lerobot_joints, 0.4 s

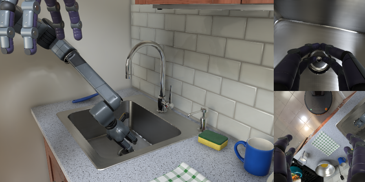R joints 111 35 -82 122 116 -97 0, 452 11 1360, 0 0 -100, 0 100 0, 151, tips 22 -87 176, 22 87 176, -22 87 176, -22 -87 176. L joints 1 70 -41 91 -161 51 12, 462 572 778, 33 47 -82, 82 -57 0, 0, tips 22 9 175, 22 -7 175, -22 -18 176, -22 18 176. Torso joints 830. Camera 739 -435 1423, -22 92 -33, 97 23 -1
{"right_j1.pos": 111.4, "right_j2.pos": 34.7, "right_j3.pos": -81.9, "right_j4.pos": 121.7, "right_j5.pos": 115.9, "right_j6.pos": -97.4, "right_j7.pos": -0.1, "right_grip.pos": 100, "right_thumb_x.pos": 22.1, "right_thumb_y.pos": -87.4, "right_thumb_z.pos": 176.0, "right_index_x.pos": 22.1, "right_index_y.pos": 87.2, "right_index_z.pos": 176.1, "right_middle_x.pos": -22.1, "right_middle_y.pos": 87.2, "right_middle_z.pos": 176.1, "right_ring_x.pos": -22.1, "right_ring_y.pos": -87.2, "right_ring_z.pos": 176.1, "left_j1.pos": 0.6, "left_j2.pos": 70.3, "left_j3.pos": -41.2, "left_j4.pos": 91.3, "left_j5.pos": -160.9, "left_j6.pos": 51.0, "left_j7.pos": 11.6, "left_grip.pos": 0, "left_thumb_x.pos": 22.1, "left_thumb_y.pos": 9.4, "left_thumb_z.pos": 174.9, "left_index_x.pos": 22.1, "left_index_y.pos": -7.0, "left_index_z.pos": 175.1, "left_middle_x.pos": -22.1, "left_middle_y.pos": -17.7, "left_middle_z.pos": 176.4, "left_ring_x.pos": -22.1, "left_ring_y.pos": 17.7, "left_ring_z.pos": 176.3, "t1.pos": 829.5}

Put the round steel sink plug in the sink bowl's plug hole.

{"right_j1.pos": 111.4, "right_j2.pos": 34.6, "right_j3.pos": -82.0, "right_j4.pos": 121.6, "right_j5.pos": 115.9, "right_j6.pos": -97.4, "right_j7.pos": -0.1, "right_grip.pos": 100, "right_thumb_x.pos": 22.1, "right_thumb_y.pos": -87.4, "right_thumb_z.pos": 176.0, "right_index_x.pos": 22.1, "right_index_y.pos": 87.2, "right_index_z.pos": 176.1, "right_middle_x.pos": -22.1, "right_middle_y.pos": 87.2, "right_middle_z.pos": 176.1, "right_ring_x.pos": -22.1, "right_ring_y.pos": -87.2, "right_ring_z.pos": 176.1, "left_j1.pos": 0.7, "left_j2.pos": 69.8, "left_j3.pos": -41.3, "left_j4.pos": 90.7, "left_j5.pos": -161.2, "left_j6.pos": 50.7, "left_j7.pos": 11.4, "left_grip.pos": 13, "left_thumb_x.pos": 22.1, "left_thumb_y.pos": 23.5, "left_thumb_z.pos": 176.0, "left_index_x.pos": 22.1, "left_index_y.pos": -23.0, "left_index_z.pos": 176.1, "left_middle_x.pos": -22.1, "left_middle_y.pos": -23.6, "left_middle_z.pos": 176.2, "left_ring_x.pos": -22.1, "left_ring_y.pos": 23.7, "left_ring_z.pos": 176.1, "t1.pos": 829.4}
